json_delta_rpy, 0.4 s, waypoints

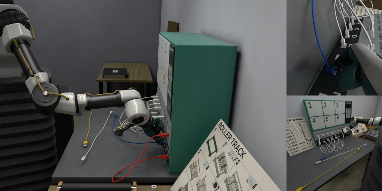R 523 -449 875, 59 -21 -78, 30 95 -3, 2, tips 18 36 124, 16 62 126, 7 45 63, -10 43 56, -22 42 51. Base. Camera 20 -1397 1386, 39 88 -28, 92 -40 2

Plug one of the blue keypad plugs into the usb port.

{"arm": {"position": {"x": 4.9, "y": -2.9, "z": -0.5}, "rotation": {"roll": 0.4, "pitch": -0.6, "yaw": -1.2}, "grip": 0.00, "thumb": {"thumb_x": 0.1, "thumb_y": 29.7, "thumb_z": -14.2}, "index": {"index_x": 6.3, "index_y": -34.1, "index_z": -16.9}, "middle": {"middle_x": -0.1, "middle_y": 0.2, "middle_z": 0.4}, "ring": {"ring_x": -0.1, "ring_y": 0.1, "ring_z": -0.3}, "little": {"little_x": 0.4, "little_y": 0.0, "little_z": 0.5}}, "base": {"forward": 0.2, "left": -0.1, "turn_left": 0.0}}
